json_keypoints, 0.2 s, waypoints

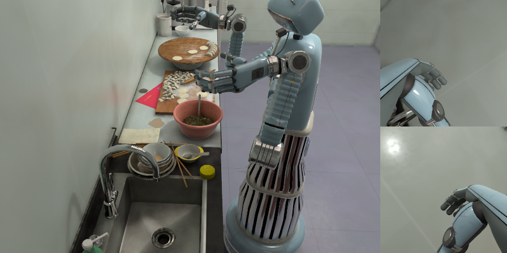R 518 1 1360, 53 82 -19, 84 -50 19, 108, tips 16 23 126, 25 155 127, 7 155 127, -11 156 122, -28 156 103. L 244 460 1406, 94 -34 -3, -34 -93 12, 108, tips 16 -25 127, 25 -151 128, 7 -152 127, -11 -152 123, -28 -153 105. Camera 0 1304 1841, 28 -75 -60, -94 -35 0
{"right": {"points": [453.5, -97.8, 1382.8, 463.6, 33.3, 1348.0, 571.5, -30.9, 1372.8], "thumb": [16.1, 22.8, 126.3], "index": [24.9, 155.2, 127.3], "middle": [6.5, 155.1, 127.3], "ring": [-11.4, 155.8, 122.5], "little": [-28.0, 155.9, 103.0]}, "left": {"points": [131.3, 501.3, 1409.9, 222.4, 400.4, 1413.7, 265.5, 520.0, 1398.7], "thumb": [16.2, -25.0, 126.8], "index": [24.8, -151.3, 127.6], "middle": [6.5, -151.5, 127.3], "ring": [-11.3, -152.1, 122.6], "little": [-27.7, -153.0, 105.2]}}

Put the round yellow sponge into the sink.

{"right": {"points": [453.1, -97.7, 1383.0, 463.2, 33.5, 1348.3, 571.1, -30.8, 1373.1]}, "left": {"points": [128.2, 521.2, 1395.5, 220.6, 424.6, 1386.4, 259.5, 536.4, 1373.5], "thumb": [16.1, -33.1, 128.4], "index": [24.8, -152.3, 127.6], "middle": [6.5, -152.5, 127.3], "ring": [-11.3, -147.1, 122.6], "little": [-27.7, -149.0, 106.2]}}
